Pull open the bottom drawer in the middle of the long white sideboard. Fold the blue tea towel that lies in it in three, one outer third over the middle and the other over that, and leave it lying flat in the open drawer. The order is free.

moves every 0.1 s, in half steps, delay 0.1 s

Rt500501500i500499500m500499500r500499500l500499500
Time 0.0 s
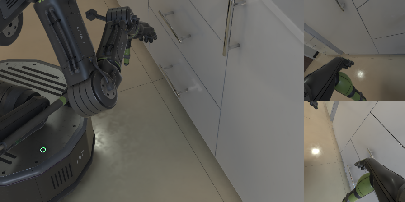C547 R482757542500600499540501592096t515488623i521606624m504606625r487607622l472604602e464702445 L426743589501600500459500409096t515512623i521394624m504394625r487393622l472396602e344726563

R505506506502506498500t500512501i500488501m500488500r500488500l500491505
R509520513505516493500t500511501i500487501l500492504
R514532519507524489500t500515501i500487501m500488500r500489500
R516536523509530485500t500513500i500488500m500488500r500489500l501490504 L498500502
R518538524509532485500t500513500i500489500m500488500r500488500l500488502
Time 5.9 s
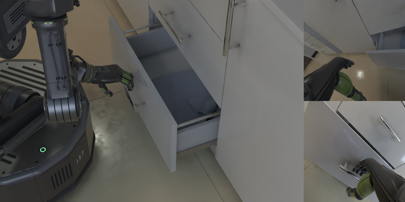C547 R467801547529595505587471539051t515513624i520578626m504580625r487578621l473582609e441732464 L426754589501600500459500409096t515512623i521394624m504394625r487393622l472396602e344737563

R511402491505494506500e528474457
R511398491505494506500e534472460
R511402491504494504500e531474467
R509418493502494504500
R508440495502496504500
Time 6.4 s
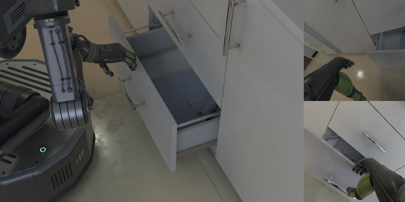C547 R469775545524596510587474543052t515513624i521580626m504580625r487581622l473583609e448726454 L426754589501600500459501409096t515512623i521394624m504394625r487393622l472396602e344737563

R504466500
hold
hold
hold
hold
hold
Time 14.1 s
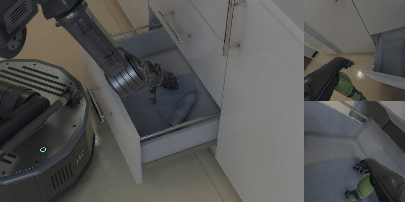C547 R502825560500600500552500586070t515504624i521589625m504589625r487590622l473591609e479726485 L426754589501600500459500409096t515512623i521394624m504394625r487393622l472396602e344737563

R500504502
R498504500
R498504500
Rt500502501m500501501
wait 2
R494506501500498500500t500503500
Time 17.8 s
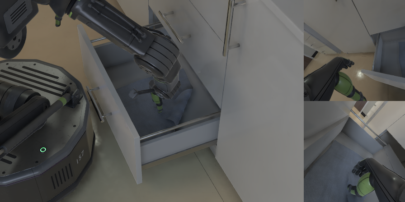C547 R500816539504600502477499597038t515521625i521573625m504574625r487574622l473576609e499704479 L426754589501600500459500409096t515512623i521394624m504394625r487393622l472396602e344737563

hold
R502508504498486498500
R507518507498474498500
R513522511500468498500
R513526507498468498500
R509526505498476498500
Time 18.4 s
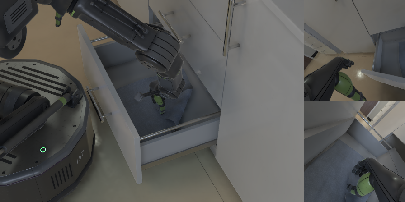C547 R501820541505600503460500592038t515521625i521573625m504574625r487574622l473576609e499707488 L426754589501600500460500409096t515512623i521394624m504394625r487393622l472396602e344737563

R504526504498488500500
R500516500500496500500
hold
hold
R500502500
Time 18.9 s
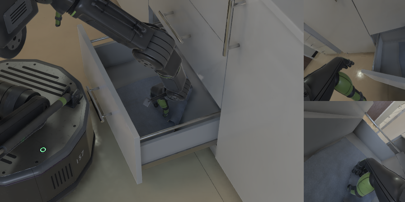C547 R502824541505600502452500588038t515520625i521573625m504574625r487574622l473576609e497710492 L426754589501600500460501409096t515512623i521394624m504394625r487393622l472396602e344737563

hold
Rt500494499i501507500m500505500r500506500l500506500
R498502502t500492499i501509500m500506500
R497502506498500498500t500491499i501510500l500506500
R495500507496500498500t500491500r500502500l500502500
R495500507496500496500i500507500
Rt500499501
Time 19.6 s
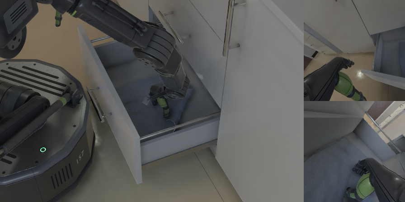C547 R502824543506600500452503588055t515510624i521581625m504580625r487580622l473582609e498709493 L426754589501600500459500409096t515512623i521394624m504394625r487393622l472396602e344737563

Rt500503501
Ri500502501r500497500l500497500
Rt500507500i500497501m500499500r500495500l500495500
Rt500510499i500494500m500498500
Rm500497500l500497500
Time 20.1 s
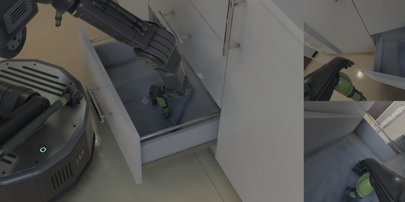C547 R502824543506600501452503588045t515519624i521579625m504579625r487575622l473578609e498709493 L426754589501600500459500409096t515512623i521394624m504394625r487393622l472396602e344737563

Rt500505499m500497500r500497500l500497500
R498498500t500501500i500497500m500497500r500496500l500496500
R496494502t500499500l500496500
R495494509498502500500i500498500m500498500r500497500l500497500
R493498513t500492500i500505500m500504500r500509500l500508500
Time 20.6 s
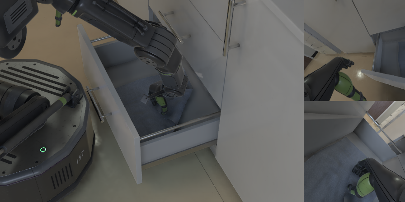C547 R501824543506600500452503588039t515521624i521575625m504575625r487571622l473573609e499709493 L426754589501600500459500409096t515512623i521394624m504394625r487393622l472396602e344737563

R495502511498500498500r500509500
Rl500508500
Ri500501500
Rt500499501
hold
R500500500504500502500
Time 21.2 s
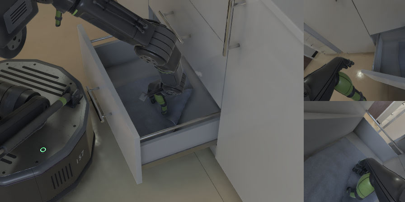C547 R500824545507600499452504588051t515513624i521579625m504579625r487580622l473582609e499709494 L426754589501600500459500409096t515512623i521394624m504394625r487393622l472396602e344737563

Ri500501501
R500500498502500502500
hold
hold
R502500496t500503500i500497500m500498501r500497500l500498500
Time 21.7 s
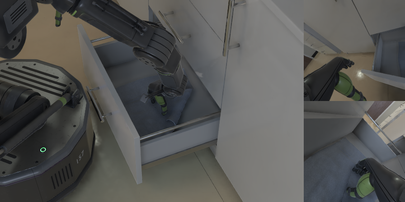C547 R500824545506600501452502588051t515514625i521580626m504579625r487580622l473582609e498710494 L426754589501600500459500409096t515512623i521394624m504394625r487393622l472396602e344737563

R503500494t500505500i500494500m500496501r500495500l500496500
R505500491m500495500r500495500
R503500494t500505500i500494500m500494500r500495500l500496500
R503500494t500504500i500493500m500494500r500494500l500496500
R503500494t500504500i500493500m500495500r500494500l500496500
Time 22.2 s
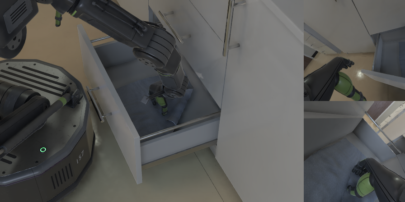C547 R501824543506600501452501588040t515519625i521574626m504573626r487574622l473578609e498710493 L426754589501600500459500409096t515512623i521394624m504394625r487393622l472396602e344737563

R503500494t500505500i500493500m500494500r500494500l500496500
R503500494t500505500i500492500m500494500r500494500l500496500
R503500494t500505500i500492500m500494500r500494500l500496500
R503502494t500505500i500492500m500494500r500494500l500496500
R503502494t500505500i500492500m500494500r500494500l500495500
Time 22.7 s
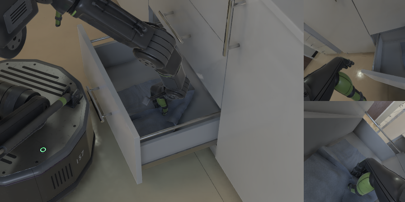C547 R502824542506600501452502588023t515526625i521563626m504565626r487564622l473571609e498709492 L426754589501600500459500409096t515512623i521394624m504394625r487393622l472396602e344737563

R501500494t500505500i500492499m500494500r500494500l500495500
R503502494t500505500i500492499m500494500r500494500l500495500
R504502496t500506500i500492499m500494500r500494500l500495500
R502500496t500506499i500493499m500494499r500494500l500495500
R501500494t500506499i500492498m500494499r500494499l500495500
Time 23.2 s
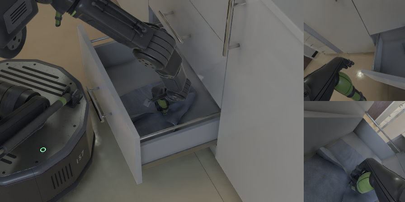C547 R503824540506600501452502588007t515532625i521553626m504555626r487554622l473563609e498709491 L426754589501600500459500409096t515512623i521394624m504394625r487393622l472396602e344737563

R502502496t500507499m500494499r500494499l500495500
Rt500502499i500498499m500494499r500494500l500495500
Rm500494499r500496500l500495500
Rt502516495i499491497m500496498l500491500
Rt503529489i498484494m501494496l500492500
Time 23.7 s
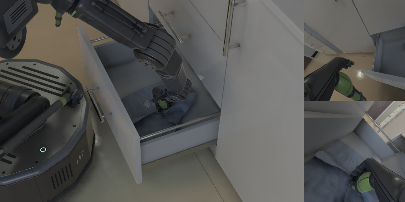C547 R503824540506600501452502588003t514533624i522552626m504550626r487547622l472555610e498709491 L426754589501600500459500409096t515512623i521394624m504394625r487393622l472396602e344737563

Rt505539482i497478490m501491494
hold
Rt505536482i497479490m501488494
Rt505536482
Ri497478489
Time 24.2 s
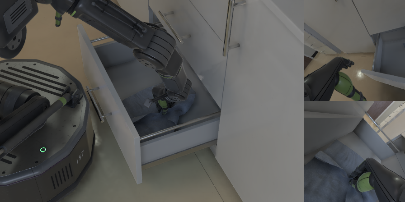C547 R503824540506600501452502588000t515537624i521551626m502551626r487547622l472549609e498709491 L426754589501600500459501409096t515512623i521394624m504394625r487393622l472396602e344737563

Rt505536482m503488494
Rt505533484i498480491m503490495r500502500l499502500
R496502502t502514494i499498498m501504498r500509501l497512502
R494504505t500487500i500521502m499517500r498526502l497526502
R495504507t500473501i499527500m500529500r499534501l501533500
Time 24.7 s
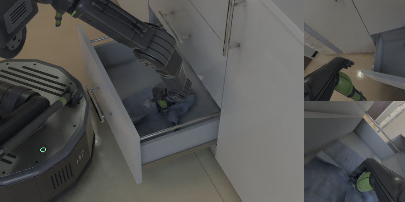C547 R503824540506600501452502588009t515536623i521557626m504561626r486563623l469566612e498709491 L426754589501600500459500409096t515512623i521394624m504394625r487393622l472396602e344737563

R495500509t500467501i499527499m500525499r500526499
R495502507t500478500i499525497m500515499r502512498
R495502509t500493499i500520496m500507499r501505499l501505499
R497500508i500515497m500503500
R497498506t500502500i501504500r500502500
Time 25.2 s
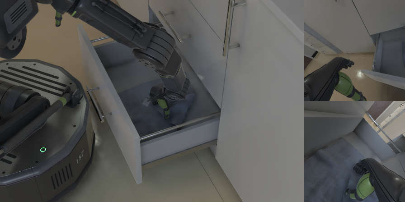C547 R502825542506600501452502588063t515509624i520591623m504583625r487583622l472586610e498710492 L426754589501600500460500409096t515512623i521394624m504394625r487393622l472396602e344737563

R497498506i501494502
R497498506t500502501i500491503
R497500506
R497502506i500497501
R497504506
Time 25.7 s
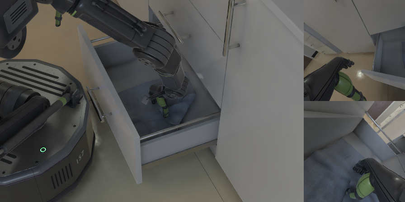C547 R501825543506600501452502588059t515510625i521583625m504584625r487584622l472586610e498710493 L426754589501600500459501409096t515512623i521394624m504394625r487393622l472396602e344737563

R496504504
R496502504
R494502505
R495502507
R497502506
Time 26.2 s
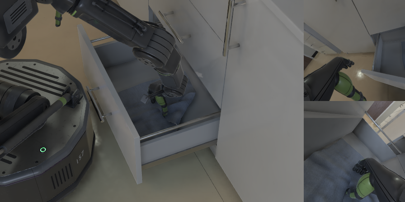C547 R501825545506600501452502588058t515510625i521582625m504584625r487584622l472586610e498710494 L426754589501600500460500409096t515512623i521394624m504394625r487393622l472396602e344737563

R496502504t500502500i500502500
R496502502
hold
R498502502i500502500
hold
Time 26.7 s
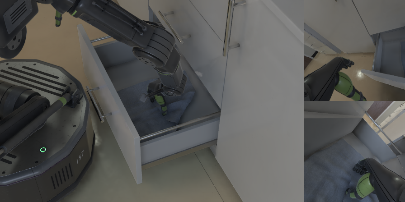C547 R500825546506600501452502588058t515510625i521583625m504584625r487584622l472586610e498710494 L426754589501600500459500409096t515512623i521394624m504394625r487393622l472396602e344737563

Rt501502499
Rt501500499i500503500m500501500r500502500l500501500
R498502500t501491499i501513499m500509500r500509500l500508498
R496502502t501488500i501514499r500509500
R496502504t501488500i501513499
R497500506t500492500i500507499m500503500
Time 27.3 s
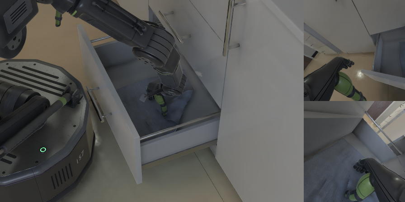C547 R500825546506600501452502588078t516501624i522596625m504591625r487593622l472594608e497710495 L426754589501600500459500409096t515512623i521394624m504394625r487393622l472396602e344737563

R497500506t500495500i500500501
R495500507i499495501m500502500l500501500
R496500504t500499500m500503500
Rt500502501i500498501m500500501r500496500l500497501
Rt500508501i500497501m500498500r500495500l501496502
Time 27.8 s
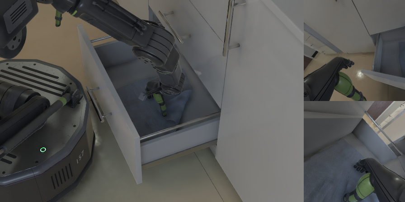C547 R499825547506600501452502588081t515497624i521595626m504591625r487591622l472593608e497710495 L426754589501600500459500409096t515512623i521394624m504394625r487393622l472396602e344737563

Rt500513501i500495501m500497500
R500502500t500518501i500492501m500495500
Rt500516500i500492500m500496500r500499500l500499500
Rt501510500m500496500r500498500l499499500
R498502500504500496500t501503500r500496500l499498500
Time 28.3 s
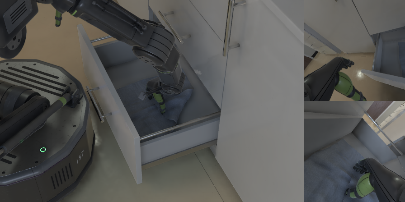C547 R499825547506600501452502588060t514512625i521588626m504586625r487588622l473586610e497710495 L426754589501600500459501409096t515512623i521394624m504394625r487393622l472396602e344737563

R496500498511502489500t501501500i500497500m500496500r500493500l499497499
R498498498513504487500t501500499r500494500l499498499
R500498498t501500499
Rt501487499i500507499m500510500r500511500l500512497
Rt500484499
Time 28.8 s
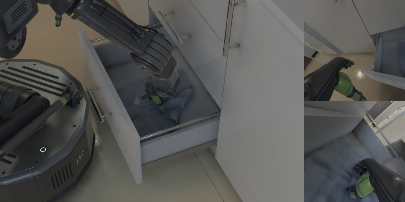C547 R499824548513599507454500589060t515510624i521586626m504584625r487583622l472585609e496711490 L426754589501600500460500409096t515512623i521394624m504394625r487393622l472396602e344737563

Rt500484499
Rt500493500
Rt500501500l500501500
Rt500511501i500491500m500493500r500493500l500489502
R502498496t500514500i500486500m500488500r500489500l500482502
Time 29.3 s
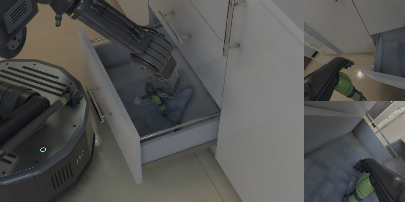C547 R499824548513599507454499589077t515499624i521591625m504592625r487592622l472592608e496711490 L426754589501600500459500409096t515512623i521394624m504394625r487393622l472396602e344737563

R503498492500500498500t500513500i500486500m500488500r500489500
R503498492t500512500i500488500m500488500r500488500l500490500
R503498494t500512500i500495500m500489500r500489500
R504498496t500511500i500496500m500495500r500495500
R504500496t500503500i500497500m500496500r500496500
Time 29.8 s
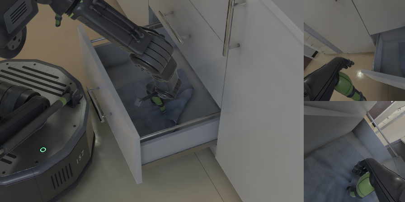C547 R500824545514599507454500589039t515520624i521574625m504574625r487574622l472574609e496711488 L426754589501600500459500409096t515512623i521394624m504394625r487393622l472396602e344737563

R501500494t500503500m500498500
R501498494t500502500i500499500m500498500r500494500l500496500
R503498494t501511498i500495499m500496499r500494500l500495500
R504498496t500503500i500499500m500499500
R501500494t500507499i500496500m500497500r500497500l500497500
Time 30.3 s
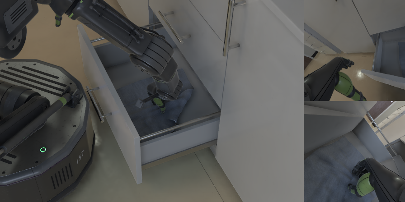C547 R501824544514599508454500589029t515526624i521570625m504570625r487567622l472569609e496711487 L426754589501600500459500409096t515512623i521394624m504394625r487393622l472396602e344737563

R501500494t500507499i500495500m500497500r500497500l500497500
R503498494t500505499i500496500
R503498494t500501500m500498500r500497500l500497500
R503500494i500499500m500498500r500497500l500497500
R504500496t500497501m500499500
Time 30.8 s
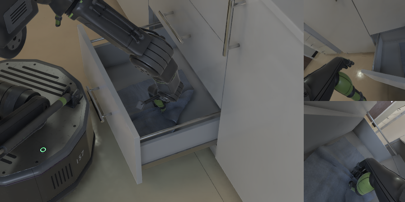C547 R502824542514599507454500589021t515531623i521566625m504567625r487564622l472565609e496711486 L426754589501600500459500409096t515512623i521394624m504394625r487393622l472396602e344737563

Rr500498500l500498500
R500498500
Rr500499500l500499500
Rt500498500
Rt501506501i500510501m500509501r500508500l500510500
Rt501508501i500515502m500511501r501510500l501512501
Ri499515501m500515503r501515503l501514500
Ri500515500m500515502r501515502l502514499
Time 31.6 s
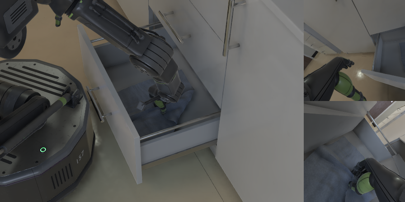C547 R502824542514599507454500589028t516535625i521578626m504577626r488572623l473575610e496711486 L426754589501600500459500409096t515512623i521394624m504394625r487393622l472396602e344737563

Ri500512500m500515502r500515501l502514498
Rm500515500r500515500l501513497
Ri500505500m500514499r500515499l500512497
Ri500505500m500512498r499515498l499510497
Rm500511498r499515498
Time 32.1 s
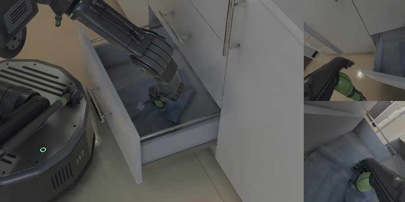C547 R502824542514599507454500589045t516536625i521592626m504599627r488595623l474595606e496711486 L426754589501600500459500409096t515512623i521394624m504394625r487393622l472396602e344737563

Ri500504500m500507498r499511498l499506497
Ri500504500l499506497
Ri500504500l499504498
Ri500505499r500501500
R500494500t499482500i500496499m500493500r500493500l500497502
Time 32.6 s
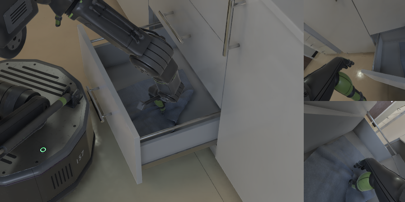C547 R502824542514599507454500589052t516536625i521600626m504606625r487606621l472602603e496711486 L426754589501600500459500409096t515512623i521394624m504394625r487393622l472396602e344737563

R498476502t499478500i500492499m500488500r500488500l500493504
R497460508500502502500m500488500r500488500l500494503
R487464531499504506500i500492499m500488500r500488500l500491504
R475478555495506509500i500488500m500488500r500488500l500489503
R469488571493508511500i500489500m500488500r500488500l500488502
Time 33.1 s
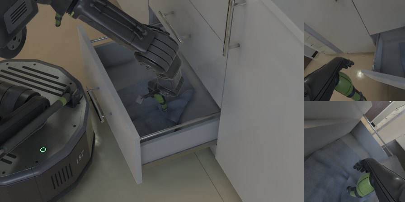C547 R499818548510599506456499590058t515514625i521586625m504589625r487589622l472590609e500705488 L426754589501600500460501409096t515512623i521394624m504394625r487393622l472396602e344737563

R469498569493508511500i500495500m500494500r500495500l500495500
R477518551497506506500i500497500m500495500r500495500l500496500
R487534529498504502500t500501500m500499500
R495538511498502502500t501508499i500494500m500498500l500498500
R498528502t500503500i500498500
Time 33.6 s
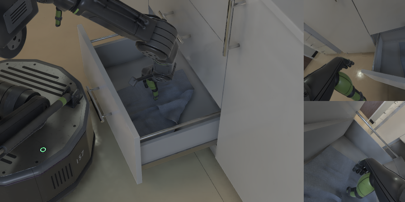C547 R494823560505600502461500592049t515516625i521578625m504581625r487580622l472582609e497711501 L426755589501600500459500409096t515512623i521394624m504394625r487393622l472396602e344737563

R500514498t500498500i500501500m500498500
hold
Rt500495500
hold
Rt500495500
R502502498498500498500i501501500
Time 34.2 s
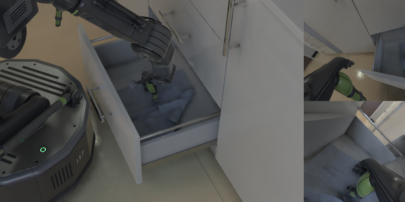C547 R494825560505600502461500592048t515516624i521579625m504579625r487580622l472582609e496712502 L426754589501600500460500409096t515512623i521394624m504394625r487393622l472396602e344737563

R502502498496500496500
Rt501496500
Rt500501500i500501500
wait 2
Rt500494500i500509500m500508500r500508500l500507500
Rt500481500i499524499m500520500r500517500l500518496
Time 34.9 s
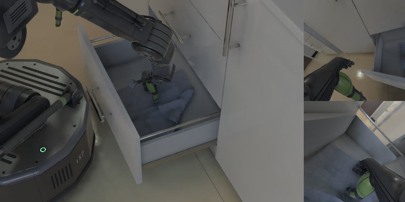C547 R494825560506600500461502592053t515513624i521580625m504581625r487581622l472584609e496712502 L426754589501600500459500409096t515512623i521394624m504394625r487393622l472396602e344737563

R500504498i499530497m500522500r500521500l500518494
R500504496500500500500t500484500i499526496m500519500
Ri500510497m500513499r500508500
R500502496i500496502m500509499
R500502498i501492503r500501500
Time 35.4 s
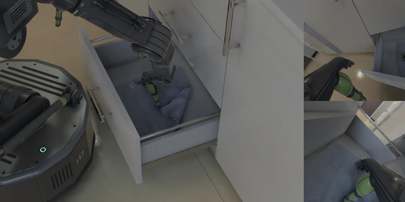C547 R494825559506600501461501592096t515492624i520610622m504605625r487603622l473598605e496712501 L426754589501600500459500409096t515512623i521394624m504394625r487393622l472396602e344737563

Rm501502500
R500502498i500496501
R500502496i500497501m501499501
R500502496i500497501
R502502496m500498501
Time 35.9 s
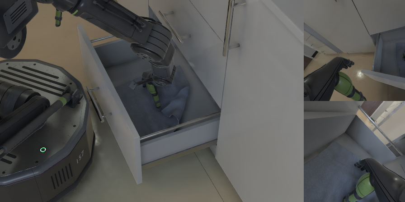C547 R494825559505600501461501592096t515492624i521604625m504607625r487603622l473598605e496712501 L426754589501600500460500409096t515512623i521394624m504394625r487393622l472396602e344737563

R501504494t501499500i500497501m500497501
Rm500496501
R501504494m500495501
Ri500497501m500495501
R501504492m500495501
Rm500495501
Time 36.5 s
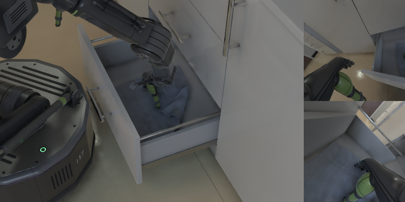C547 R494825558505600502461501592096t515491624i521602625m504605625r487603622l473598605e496712501 L426754589501600500459500409096t515512623i521394624m504394625r487393622l472396602e344737563

R501504494t500501499m500495500
Rm500495500
Ri501499500
Rt500500501
hold
